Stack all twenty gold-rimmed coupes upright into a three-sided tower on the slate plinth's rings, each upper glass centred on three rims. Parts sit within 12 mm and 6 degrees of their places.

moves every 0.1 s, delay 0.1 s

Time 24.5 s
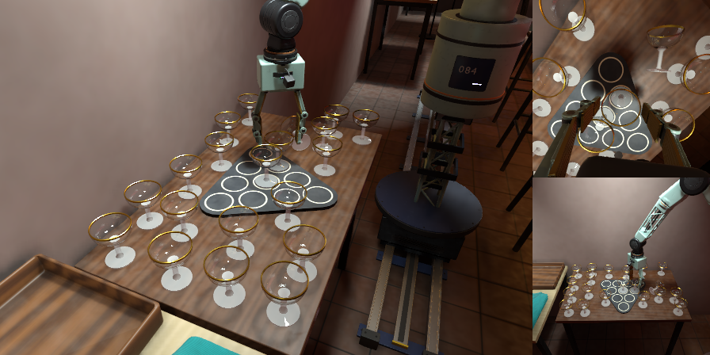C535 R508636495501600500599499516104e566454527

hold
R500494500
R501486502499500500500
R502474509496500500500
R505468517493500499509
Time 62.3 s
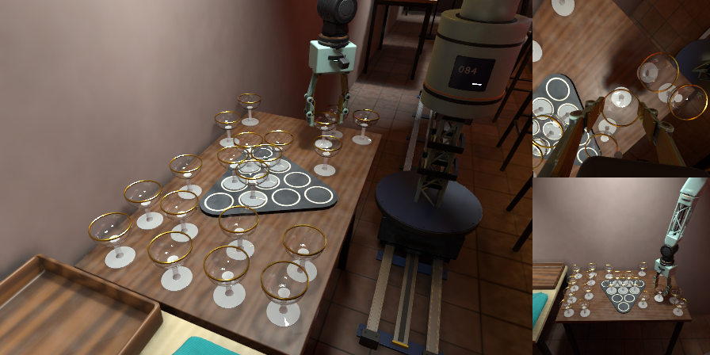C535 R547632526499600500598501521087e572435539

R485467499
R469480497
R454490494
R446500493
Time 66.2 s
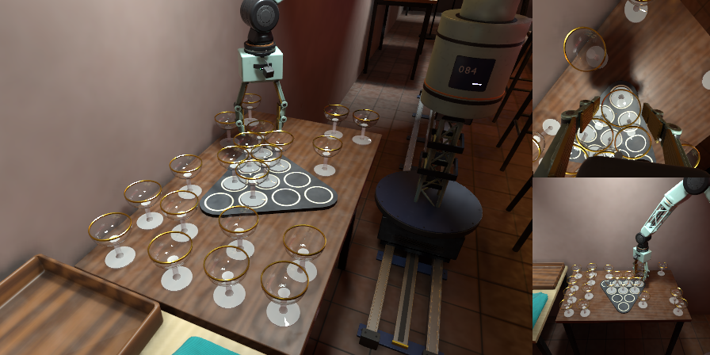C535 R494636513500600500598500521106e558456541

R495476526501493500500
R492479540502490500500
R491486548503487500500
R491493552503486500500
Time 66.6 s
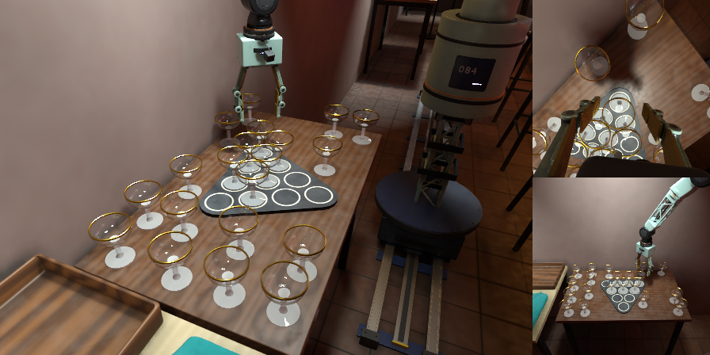C535 R492626523499600501596501530106e559448548

R491497553503486501500
R491499554504486501500
R490499553504486501500
R490499552504486502500
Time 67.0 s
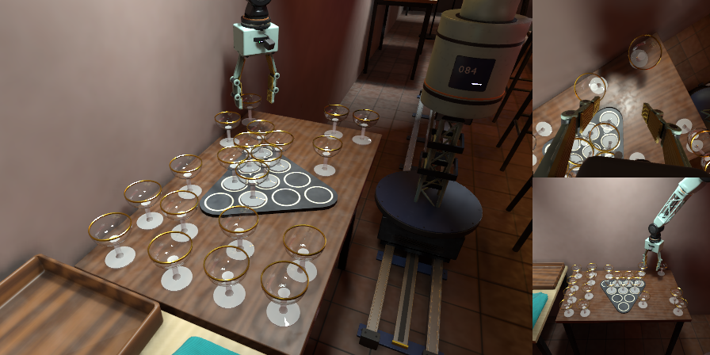C535 R489625542497600503589501546106e557444560

R490500553504487502500
R492500549504488502500
R492501545503488502500
R494504536503490501500
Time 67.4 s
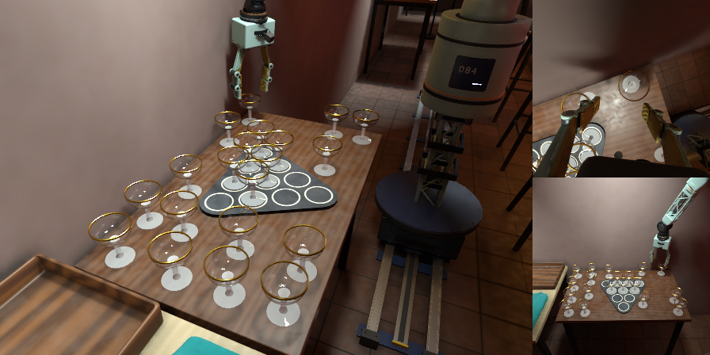C535 R484624564494600506578501563106e555443573

R495506528503493501500
R497509516502496501500
R499508508
R499505502
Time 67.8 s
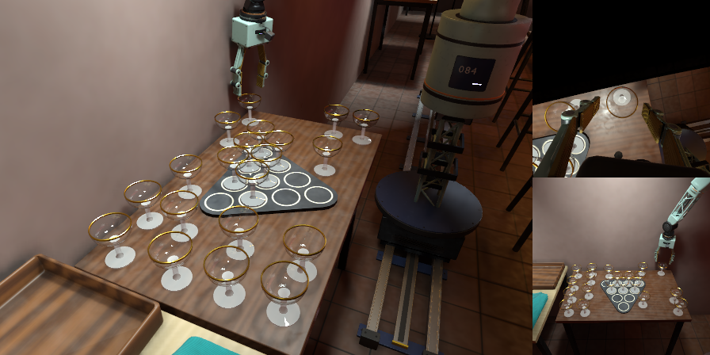C535 R482626578492599507569500573106e553444581

hold
hold
hold
hold
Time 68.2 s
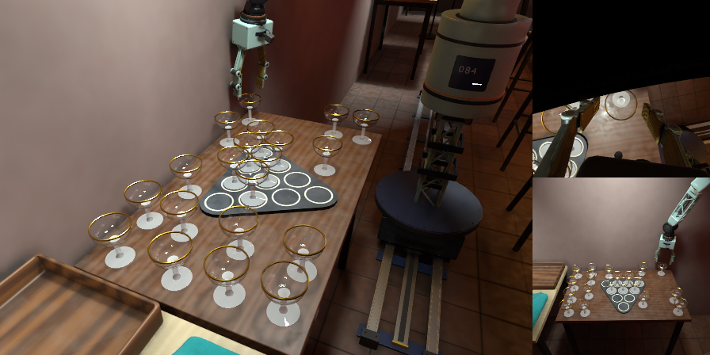C535 R482628579491599508568500573106e553445581

R500507500
R500515500
R500523500
R500524500
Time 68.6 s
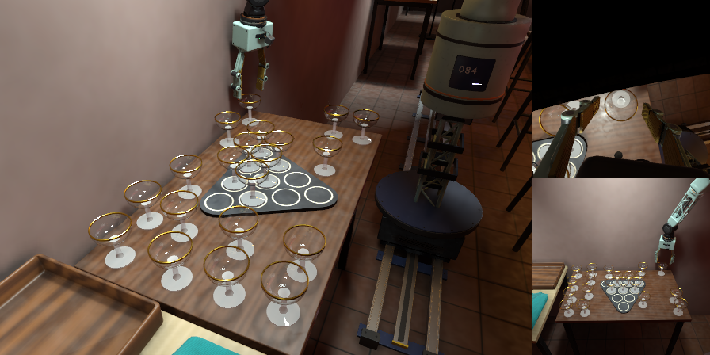C535 R482630579491599508568500573106e552447580

R500518500
R500512500
hold
hold
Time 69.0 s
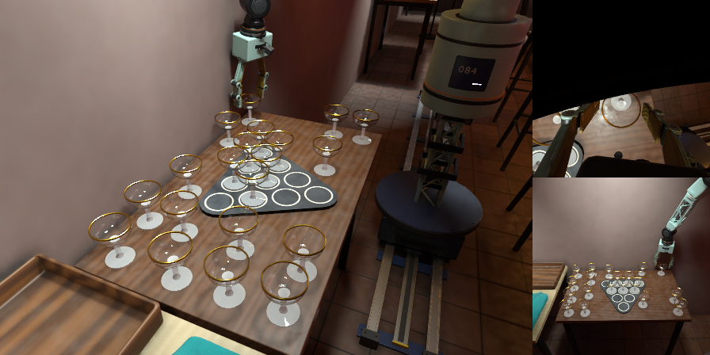C535 R481638579491599508568500573106e548453580

hold
R500500500500500500460
R500500500500500500460
R500500500500500500460
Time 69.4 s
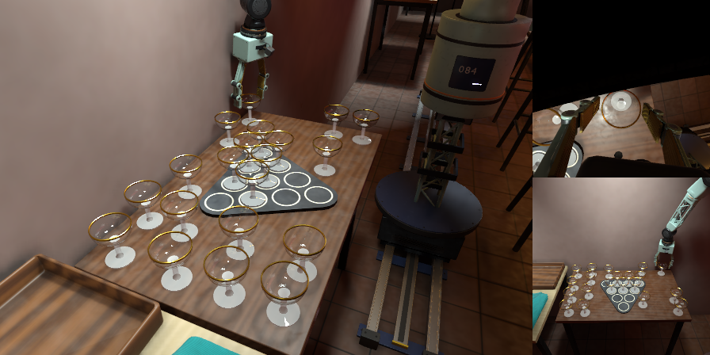C535 R481639579491599508568500573106e548453580

R500500500500500500460
R500500500500500500490
R500500500500500500490
R500499500500500500490
R500494500
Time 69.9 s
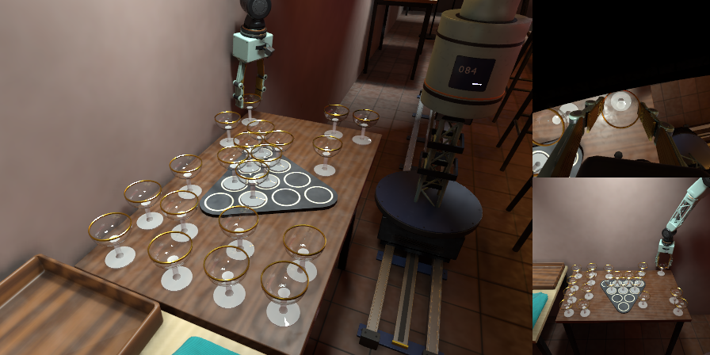C535 R481639579491599508568500573087e548453580

R500487500
R500474500
R500463499
R502453492500499500500
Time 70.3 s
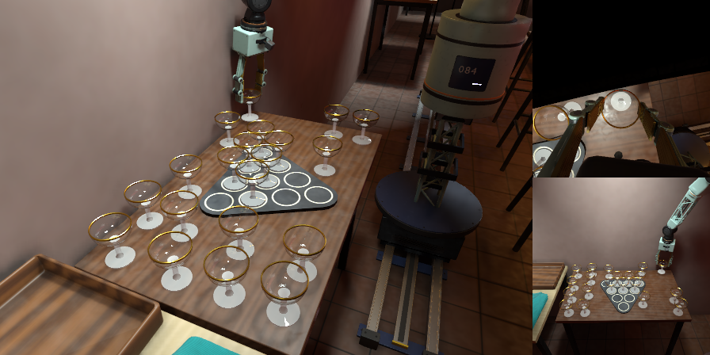C535 R482632579491599508568501573087e550449580

R505451483501498499500
R509457469501498499500
R511467457501497499500
R513477448500496499500
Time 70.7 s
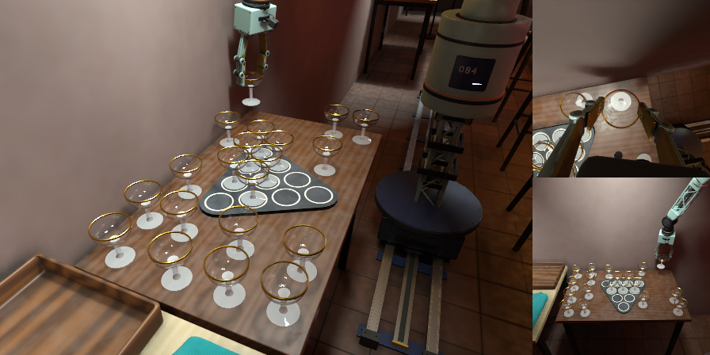C535 R484613570490599508567501575087e560435577

R515484445500496499500
R515489444499496499500
R515491444499495499500
R515492444499495499500
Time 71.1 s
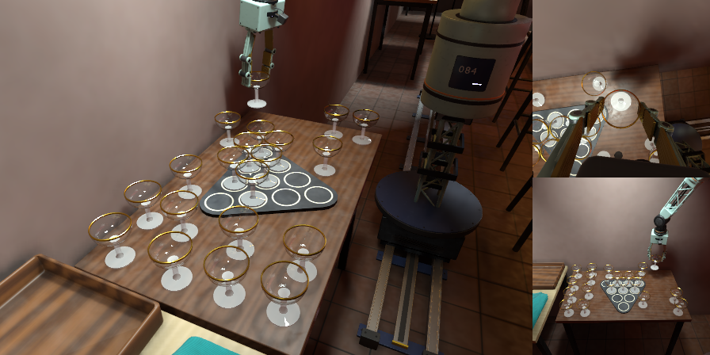C535 R490607550490599508563500578087e567429563

R516492444499495499500
R516492443499496500500
R515492443499496500500
R515492443499495500500
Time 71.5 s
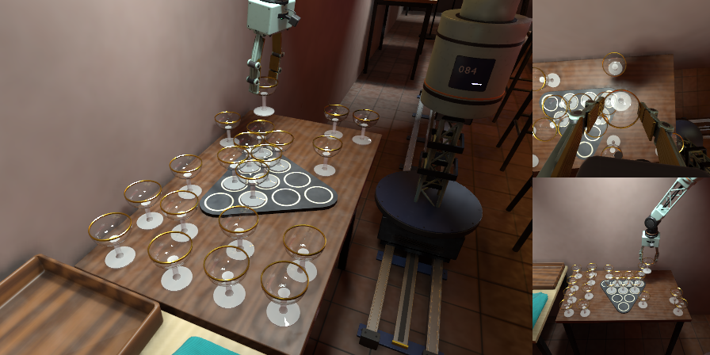C535 R497604524489599508557499582087e573428549

R515492444499495499500
R515492444498495499500
R515492444498495499500
R516493444499496500500
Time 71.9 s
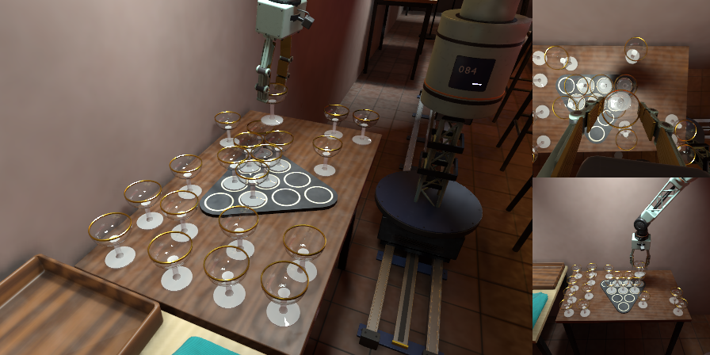C535 R503601504489599508552499586087e579428535

R515494444499496500500
R515497443499495500500
R515501443499495500500
R515509444498495500500
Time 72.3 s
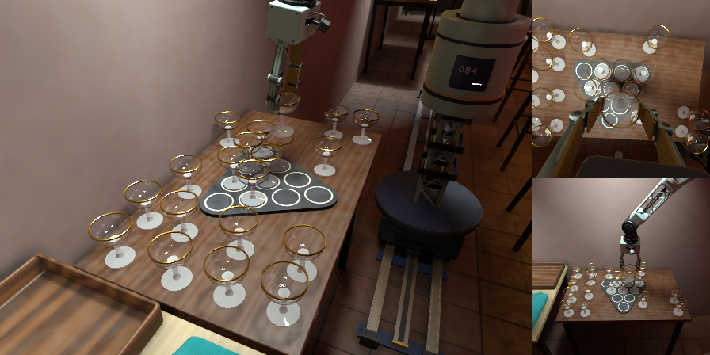C535 R510598478489599507545499589087e586430523

R515515447498496500500
R512525454498496500500
R510533463
R506535477498498501500
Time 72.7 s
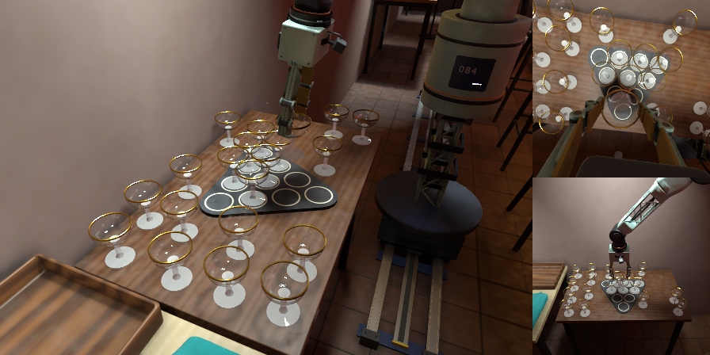C535 R515604459489599506541498591087e589438509

R503531488
R501522496
R500514500
R500506501
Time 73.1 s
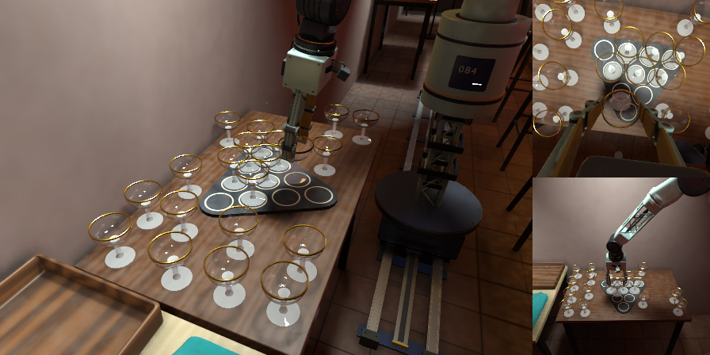C535 R517617452489599505539500592087e587447503

hold
hold
hold
R498504501
R496511502
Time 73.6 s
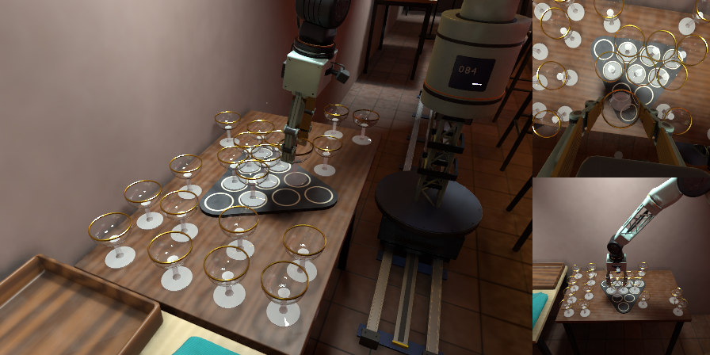C535 R517618452488599505539500592087e587448503

R493520503
R492525504
R492527503
R493524503
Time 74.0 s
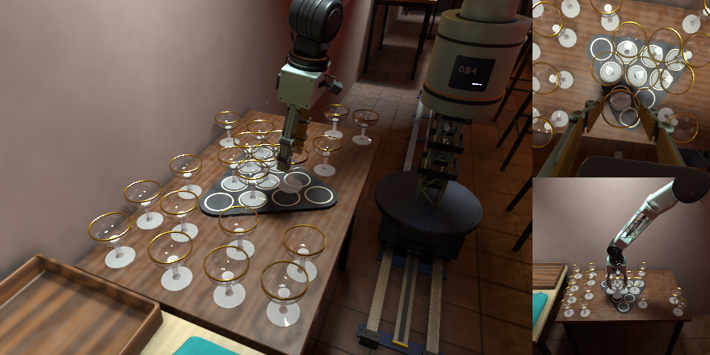C535 R514627454489599505539500592087e583454502

R496519502
R497515502
R499509501
R499506501
